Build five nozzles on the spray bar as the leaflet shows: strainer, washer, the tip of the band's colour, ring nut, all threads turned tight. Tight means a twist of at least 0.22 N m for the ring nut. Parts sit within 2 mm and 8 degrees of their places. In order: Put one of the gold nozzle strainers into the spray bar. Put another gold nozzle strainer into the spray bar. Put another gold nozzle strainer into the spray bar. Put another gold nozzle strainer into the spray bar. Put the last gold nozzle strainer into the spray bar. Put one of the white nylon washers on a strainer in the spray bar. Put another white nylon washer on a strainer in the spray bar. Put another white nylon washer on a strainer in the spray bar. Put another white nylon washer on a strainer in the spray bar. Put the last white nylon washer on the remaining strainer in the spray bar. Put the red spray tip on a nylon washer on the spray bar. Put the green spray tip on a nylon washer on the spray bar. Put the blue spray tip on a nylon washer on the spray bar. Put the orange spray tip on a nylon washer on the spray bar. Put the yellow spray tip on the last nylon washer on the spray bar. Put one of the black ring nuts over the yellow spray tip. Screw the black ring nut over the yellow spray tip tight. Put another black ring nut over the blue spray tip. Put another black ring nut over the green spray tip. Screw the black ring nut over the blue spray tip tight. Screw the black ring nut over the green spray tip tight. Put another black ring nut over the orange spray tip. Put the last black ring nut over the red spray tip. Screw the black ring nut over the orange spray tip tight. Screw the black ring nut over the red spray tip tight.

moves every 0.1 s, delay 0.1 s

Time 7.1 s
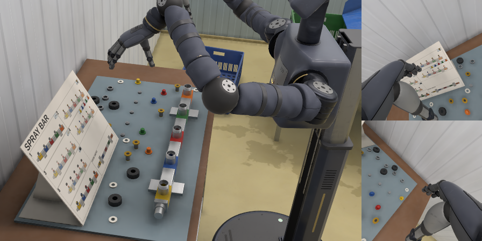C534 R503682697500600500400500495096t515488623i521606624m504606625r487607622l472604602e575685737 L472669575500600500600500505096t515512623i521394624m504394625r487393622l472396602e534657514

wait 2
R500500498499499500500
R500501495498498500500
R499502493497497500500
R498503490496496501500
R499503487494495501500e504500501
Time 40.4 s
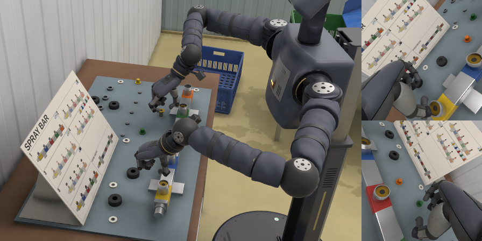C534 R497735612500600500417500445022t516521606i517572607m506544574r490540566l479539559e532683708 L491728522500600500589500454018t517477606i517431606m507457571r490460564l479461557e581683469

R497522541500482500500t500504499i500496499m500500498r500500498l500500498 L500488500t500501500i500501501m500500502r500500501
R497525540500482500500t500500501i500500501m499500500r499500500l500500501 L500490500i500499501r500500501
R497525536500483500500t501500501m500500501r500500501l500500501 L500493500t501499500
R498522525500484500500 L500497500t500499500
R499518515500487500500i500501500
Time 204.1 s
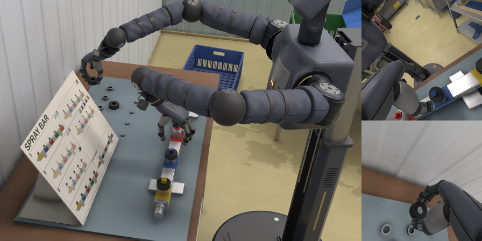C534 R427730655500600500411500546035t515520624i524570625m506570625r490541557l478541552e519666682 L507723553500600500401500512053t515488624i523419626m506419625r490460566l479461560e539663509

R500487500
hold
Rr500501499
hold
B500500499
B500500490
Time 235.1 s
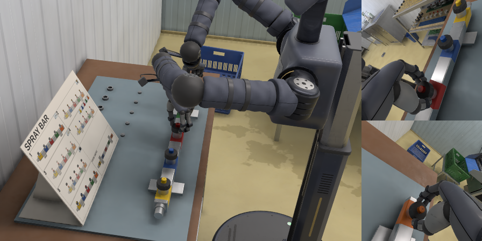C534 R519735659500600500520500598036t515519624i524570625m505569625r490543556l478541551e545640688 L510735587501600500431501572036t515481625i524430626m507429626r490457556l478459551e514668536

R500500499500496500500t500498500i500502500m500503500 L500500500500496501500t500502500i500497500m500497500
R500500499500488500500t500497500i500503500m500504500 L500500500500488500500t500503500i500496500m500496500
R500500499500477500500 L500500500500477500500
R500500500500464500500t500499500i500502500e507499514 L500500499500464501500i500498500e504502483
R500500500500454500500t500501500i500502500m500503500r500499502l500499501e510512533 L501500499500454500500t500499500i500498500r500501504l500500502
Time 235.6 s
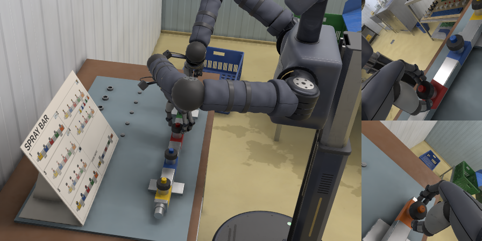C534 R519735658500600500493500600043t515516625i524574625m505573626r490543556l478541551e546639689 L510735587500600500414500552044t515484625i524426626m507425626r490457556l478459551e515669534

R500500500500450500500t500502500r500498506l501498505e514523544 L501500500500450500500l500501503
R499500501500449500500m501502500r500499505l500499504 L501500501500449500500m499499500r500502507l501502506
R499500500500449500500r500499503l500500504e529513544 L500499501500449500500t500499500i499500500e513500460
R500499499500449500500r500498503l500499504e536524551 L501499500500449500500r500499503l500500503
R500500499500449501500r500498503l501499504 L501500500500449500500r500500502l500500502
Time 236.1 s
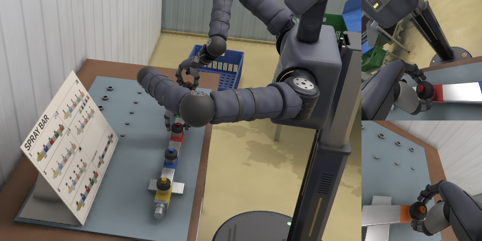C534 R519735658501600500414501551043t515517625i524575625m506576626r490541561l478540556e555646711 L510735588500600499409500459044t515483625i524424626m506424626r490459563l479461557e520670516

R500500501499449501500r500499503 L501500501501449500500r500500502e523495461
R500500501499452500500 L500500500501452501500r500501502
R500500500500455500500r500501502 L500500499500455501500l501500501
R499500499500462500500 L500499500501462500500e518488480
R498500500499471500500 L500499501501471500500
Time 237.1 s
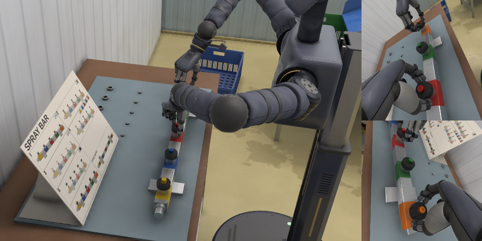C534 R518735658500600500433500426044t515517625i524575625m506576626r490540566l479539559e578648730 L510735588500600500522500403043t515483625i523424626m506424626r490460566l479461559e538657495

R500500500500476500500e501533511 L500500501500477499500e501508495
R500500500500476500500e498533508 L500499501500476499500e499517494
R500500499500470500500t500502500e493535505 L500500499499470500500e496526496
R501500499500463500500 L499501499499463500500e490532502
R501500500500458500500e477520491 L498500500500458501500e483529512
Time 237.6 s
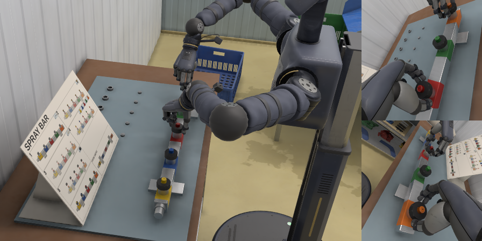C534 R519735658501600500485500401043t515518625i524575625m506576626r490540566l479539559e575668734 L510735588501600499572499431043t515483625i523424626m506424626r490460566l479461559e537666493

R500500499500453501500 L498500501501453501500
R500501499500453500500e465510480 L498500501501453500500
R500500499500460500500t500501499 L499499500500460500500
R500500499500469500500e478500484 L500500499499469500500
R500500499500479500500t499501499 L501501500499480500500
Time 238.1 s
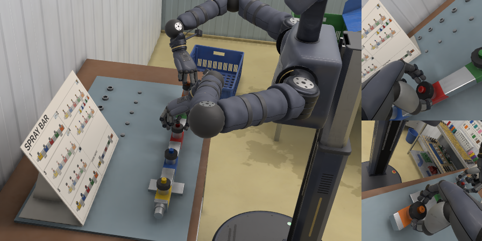C534 R519735658500600499558499419043t516518624i524575625m506576626r490540566l479539559e560673725 L509735588500600501600500501043t515483625i523424626m506424626r490460566l479461559e524671509

R500499499501488500500 L501500500499489500500
Rt499502500 L500499500499495500500
R501500500
hold
hold
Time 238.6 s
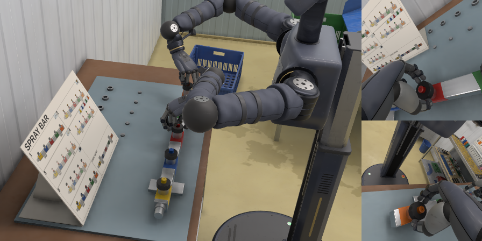C534 R519735658500600500566500425043t515517624i524575625m506576626r490540566l479539559e558673723 L509735588500600500599500512043t515483625i523424626m506424626r490460566l479461559e522671512

R500500500500501500500t500501500i500495500m500494500 L500501499500502500500t500494500i500506500m500506500e501496498
R500500500500502500500t500500501
R500500500500502500500i500495500m500494499 L501499500500502500500t500499500i500506500m500506500
R501500500500502500500i500495500m500494500 Lt500497499i500502499m500502499
R500500500t500502500i500499500m500499500 L500500500500501500500t500490498i500506499m500505498r500500499l500500499
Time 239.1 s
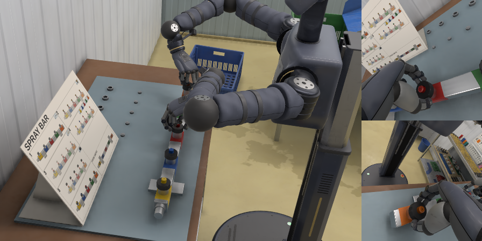C534 R519735657500600500564500423038t514516625i524570626m506569626r490540566l479539559e559673723 L509735588500600500600500509038t515481625i524429626m506428626r490460566l479461559e523670512

R500500500500503500500t501511498i499496499m500496499r500500499l500500499 L500500500500503500500t501481496i499509498m500509497r500500497l500500497
R500500501500512500500t502519496i499493498m500493497r500500497l500500498 L501500500500512500500t501476494i499512497m500511496
R500500500500523500500t502524494i499489497m499490496l501500497 L501499500500523500500r500500497l501499497
R500500500500536500500t503522495r500500497e525496517 L501499500500536500500r500500497
R500500500500545501500t503523495i498488497m499488496r500500497l501501497 L501500500501545500500t501477494l501499498
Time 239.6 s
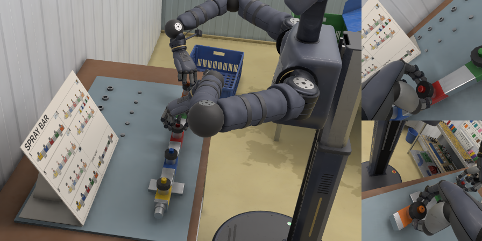C534 R519735658500600500543500409034t514520624i524569625m506569625r490540563l479539557e562673727 L509735588500600499599500483035t515479624i524430625m506429625r490460562l479460556e526670506

R500500500500546501500r500500497 L501500500501546500500r500500497l500500498e528498464
R500500500500543500500r500500497l500500498e529489513 L502500500500544500500e521490477
R500500500499539500500m500490496r500501497l500500498e522482508 L501500500500539499500m499511496r500499497l500500498
R500500501500534500500 L501500500501534499500
R501500501500531500500 L501500500501531500500
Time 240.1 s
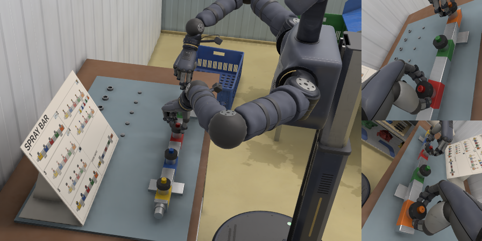C534 R518735658500600500459500409034t514519624i523569625m505568625r490541558l479540553e579665736 L510735588501600500551499414034t515479624i524430625m506429625r490459558l479460552e539667491

R501500500500530500500t504523494r499501498l500501498 L500499500500531500500t502477494r500499498l500499499
R501500500500531500500e506503503 L500499500500531500500e497508502
R501500500500531500500e504518504 L500499500500531501500e494520502
R501500500500532500500r500502499l500501499e499519503 L501499500501532501500e493526506
R501500500500536499500 L501499500500536500500
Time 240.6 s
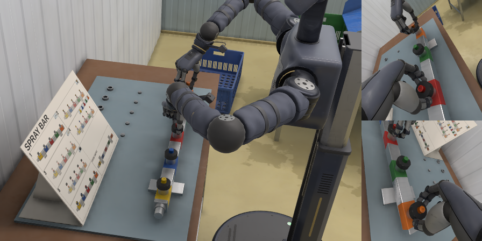C534 R518735658500600500415500447034t513520624i523569625m505568625r490542556l478541551e581668737 L510735588500600500495500400034t516479624i524430625m505429625r490458556l478459551e537674492

R501500500500540500500 L501499500500540500500
R501500500501544500500 L501500500500544500500
R501500500501549500500 L501500499500549500500
R501500500500551500500e451498469 L501499499500552500500e474504539
R501500500500552500500 L501499500500552500500
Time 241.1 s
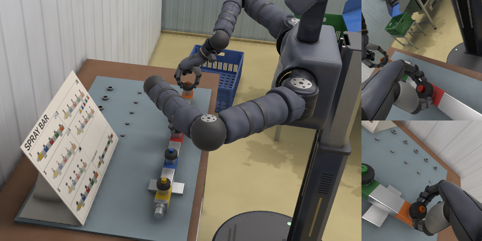C534 R519735659500600499402500520034t513520624i523569625m505569625r490543556l478542551e570670731 L510735588500600500428500431034t516479624i524430625m505429625r490458556l478459551e528679503

R501500499501552499500e453502463 L501499500499552500500e478497542
R501500499501552498500e458490459 L501499499499552500500e484492544
R501500499501552499500t506523495i499487497m500489496e465473456 L501499499499552500500t499477494m501510497r500499499
R502499499501552499500e474462456 L501499500499552500500e490487538
R501499499501548499500e482464461 L500499500499548501500e494476534
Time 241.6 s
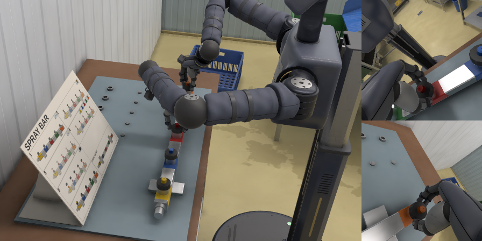C534 R519735659499600499471500596034t514520624i524569625m505568625r490543556l478542551e546660706 L510735587500600501405500531034t517479624i524430625m507430625r490457556l478459551e516675528

R501499499501540499500e489475470 L500499500499540501500e496472527
R501500497500529499500e494466467 L500499500499530500500e499480519
R500499498500519499500e500452460 L500499499499520500500
R499499499500512499500e503464469 L501499499499511501500
R499499499
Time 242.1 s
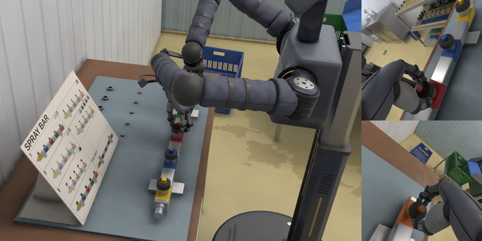C534 R519735659499600500518500598034t514520624i524569626m505568625r490543556l478542551e544644691 L510735587501600500430500572035t516479624i524430625m507429625r490457556l478459551e515667536

hold
hold
R499499499500500500500
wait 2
R499499499500499499500t503513498i499493498m500494498 Lt499487498i499506499m500505499
R500499499500498499500t500501500i500499500m500499500 L500499499500498500500t500499500i500501500m500501500
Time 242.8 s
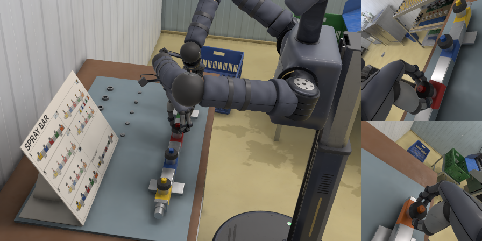C534 R519735659499600500521500598034t514520624i524569626m505568625r490543556l478542551e545640688 L510735587500600500431500573034t516479624i524430625m507430625r490457556l478459551e514667537

R500499499500498500500t500499500i500501500m500501500 Lt500501500i500499500m500499500
R500499499500497500500t500498500i500503500m500503500 L500500500500497501500t500502500i500497500m500497500
R499500499500488499500t500497500i500504500m500504500 L500500500499488501500t500503500i500496500m500496500
R499500500500477499500t500497500 L500500499499477500500
R500500500500464499500t500499500i500503500m500503500e508497514 L501500499500464500500t500501500i500498500r500501502l500501502e503502482
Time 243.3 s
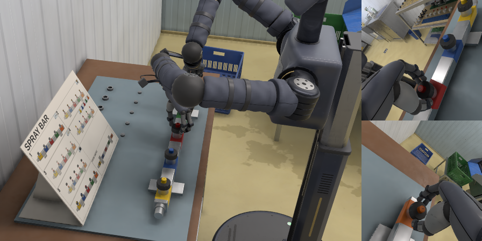C534 R519735658500600500511500599040t514517625i524573626m505572625r490543556l478542551e545640688 L510735587500600500425500566041t516483625i525427626m507426626r490457556l478459551e515668535

R501500500500454500500t501501500r500499502l500499501e510513535 L501500500500454501500t499499500i499499500r500502506l500501504
R500499500499450500500t501502500m501502500r500498506l501498505e515523547 L501499500500450501500r500501504l500501503
R499500501499449500500t501502500r500498504l500499504 L501500501500449500500l501501505
R499500500500449501500r500499506l501499506e528511542 L500500501501449500500r500501505e514502460
R500500498500449501500r500499505e535522549 L501500499501449500500t500499500l501501503
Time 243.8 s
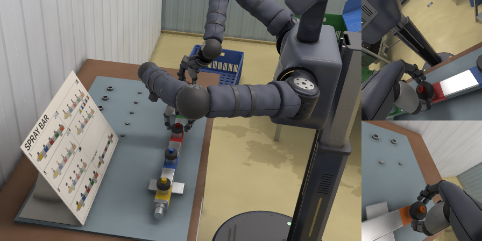C534 R519735659501600500426501567044t515517625i524576626m506575625r490541561l478540555e555646711 L510735588500600499402500478043t515483625i524425626m507425626r490459560l478460557e520669517

R501500498500449500500t500501500l501499504e542534553 L501499499501449500500
R500500501500449500500 L500499501500449500500r500500502l500500501
R499500502499452501500r500500501 L500500501500451500500l500500501e523493466
R499500500499454500500 L501500500501455500500
R500500499500461500500 L501499500501462500500e518487480
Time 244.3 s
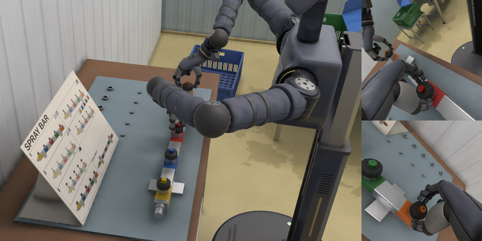C534 R519735658500600500402500479043t515518625i524576626m506575625r490540566l479539559e576656732 L510735588500600499462499408043t515482625i524425626m507425626r490460566l479461559e533666498

R499499500499469500500 L500500500500469500500
R499500501499473500500 L499500500500473500500e509483496
R499500501499475500500e502495499 L499500501500474500500
R499500500500475500500e501507503 L500500500500474500500
R499500500500474501500e501522507 L501500500500475500500e504488500
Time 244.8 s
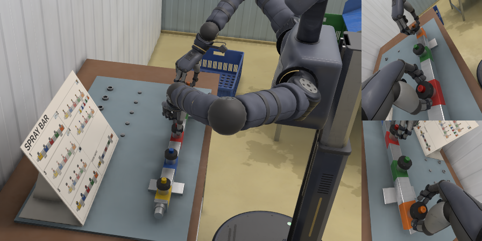C534 R519735658501600500426500433043t515518625i524576626m506575625r490540566l479539559e579653733 L510735588500600500513500401042t515482625i524425626m507425626r490460566l479461559e538658495

R500500500500474500500e500530508 L501500500500475500500e502505496
R500500500500474500500e497531506 L499500500500474500500e500517493
R500500499500469500500e492533503 L498500500500469500500e497527494
R500500499500463500500e484530497 L498500500500463500500e491533501
R501501499500458500500 L498500500500458500500e485531509
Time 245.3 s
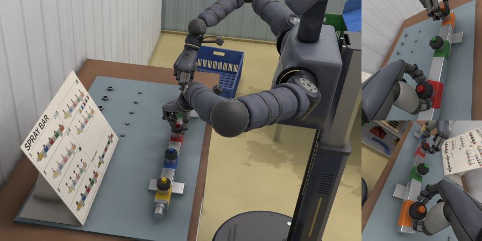C534 R519735658500600500476500403043t515517625i524576626m506575625r490540566l479539559e575671735 L510736588501600500566499425042t515482625i524425626m507425626r490460566l479461559e537665493

R500500500500453500500 L498499500500453500500
R500500500500452500500 L499500500500452500500
R500500499500459500500e469502480 L499500501500459501500
R501500499500469500500 L500500501499468501500
R501500500500479500500t499502500 L501500500499479500500
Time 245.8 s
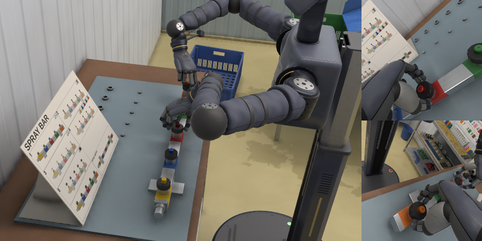C534 R519735658500600500549500413044t515517625i524576626m506575625r490540566l479539559e562675727 L509735588500600501599500490043t515482625i524425626m507425626r490460566l479461559e526671505

R501500500500488500500 L501500499499488499500
R500500500501495500500
Rt500502499 L500500500500499500500
hold
hold
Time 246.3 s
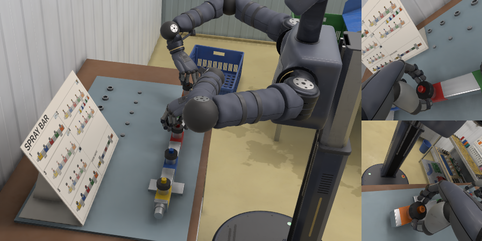C534 R519735658500600500567500425043t515518625i524576626m506575625r490540566l479539559e558675723 L509735588500600500599500512042t515482625i524425626m507425626r490460566l479461559e522671512

R501500499500502500500t500501500i500494500m500495500 L501500500500501500500t500494500i500505500m499506500
Rt500500501 L500500500500502500500
R500499500500502500500i500494500m500495500 L500500500500502500500t500498500i500506500m500506500
Ri500493500m500495500 L500500500500502500500i500503500m500501499
R500500500500501500500i499498500m500495500 Lt500486497i499505498m500507497r500500499l500500499
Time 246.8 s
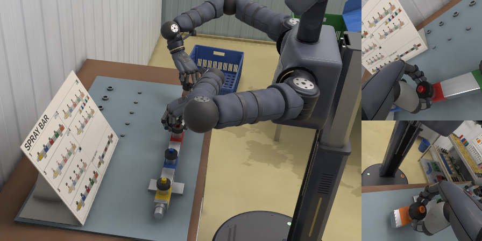C534 R519735657500600500564500424038t515517625i524570626m506570625r490540566l479539559e559675724 L509735588500600500600500509037t515481625i524429626m506428626r490460566l479461559e523671511

R500500500500503500500t500503499i499497499m500499499 L500500500500503500500t501474493i499510497m499512495r500500497l500500497
R500500501500512500500t501515497i499492498m500496498r500500499l500500499e508497507 L500500500500512500500t502467489i498515496m499516494l501500497e507496489
R499500501500523501500t502525494i498487496m500490496r500500497l500500497 L500500500500522500500r500500497
R499500500500535501500t503523495l501500497 L500499500500535500500t502469490r500500497l501499498
R499500500500545500500t504523494i498486496m499489496r500500497e534494521 L500500500500545500500l501499498
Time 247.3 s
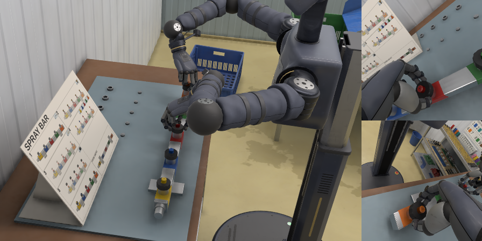C534 R519735658500600500549500413035t514519624i524569626m507569625r490540565l479539558e562675727 L510735588500600500600500491034t516478624i523430625m505429625r490460563l479461557e526670506

R500500500500546500500t504522495i499488497m499490497r500500497l501501497 L500500500500546500500r500500497l500500498e527497464
R500500501500542500500t504525494i498486496m499489496 L501500500500544500500r500500497l500500498e521490477
R500500501499539500500t504528493i498485496m500488496r500500497l500500498 L500500500501540500500
R500500501500536500500t505531491i498483495m500487495r500501497l500500498e519485507 L500500500501536500500t501469490r499499498l500499498
R500500501501533500500 L500500500501533500500
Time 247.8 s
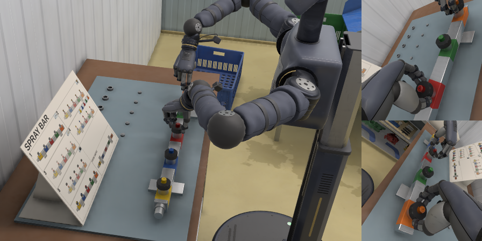C534 R518735658500600500464500407034t514519624i524569626m506568625r490540560l479539554e579668736 L510736588500600500556499417033t516478625i523430625m505429625r491460558l479460553e539667491

R500500501501532500500r500501498l500501498e507482500 L500500500500532500500
R501500500500531500500r500501498 L500500500500532500500m501515495r500499499l500499499e495497506
R501500500500531500500 L500500500500532500500
R501500500501532500500 L500500500500532500500
R501500500501535500500t506530491m499486494r499501499l500501499 L501500500500536500500t501469490r500499499
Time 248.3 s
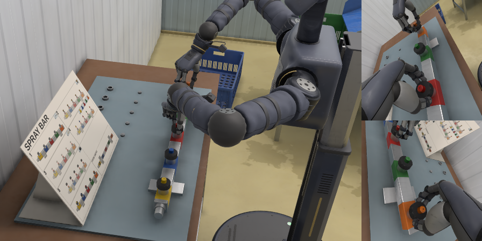C534 R518735658500600500421500439034t513520624i525568626m506569625r490542557l479540552e581663736 L510736588500600500505500400034t516478625i524430625m506429625r490459557l478459551e537667493

R501500500500539500500 L501500500500540500500e483511518
R501500500500544500500 L501500500500544500500
R501500500501548500500e458497477 L501500500500548500500e476506533
R501500500501550500500 L501500500500551500500
R501500500501551500500e451497464 L501499500499552500500e478502543
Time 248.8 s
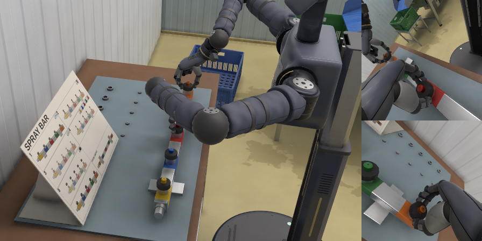C534 R518736658500600499401500511033t513520624i525569626m506569625r490542556l478541551e569664730 L510736588500600500434500425034t516478625i524430625m506429625r490458556l478458551e527673504

R501499500501552499500t507530491i496483495m500486495r500501500 L501499500499552500500
R501499499501552499500e461502463 L501500500499552500500e483499541
R501499499501546499500e470490464 L501499499499546500500
R502499499502537499500t511530492e479481469 L500499498499538500500t494469490m500513496r500499500
R502499499502527499500t514530491m499485494e487483477 L500499499499528500500
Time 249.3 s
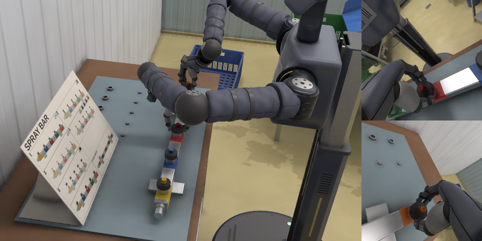C534 R519736659500600499456501590033t508521624i524568626m506569625r490543556l478541551e547660708 L510736588500600501401500514032t523478625i523430625m506430625r490458556l478458551e516673526

R501499499501518499500e493486485 L501499499499518501500t489470490
R501499499500511500500 L501500500500510501500
Rt517530491e498495495 L501500500500505500500t487471490m501514495
hold
R502499500500501499500 Lt485470489i500515496
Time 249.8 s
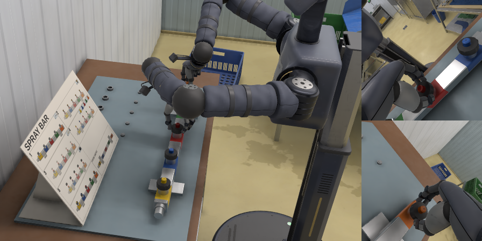C534 R519736658499600500477500597033t512521624i525568626m506570625r490543556l478541551e545656703 L510736587500600500407500536032t523477624i523430625m505430626r490457556l478458551e515672529

hold
hold
Lt484470489i498514496
hold
hold
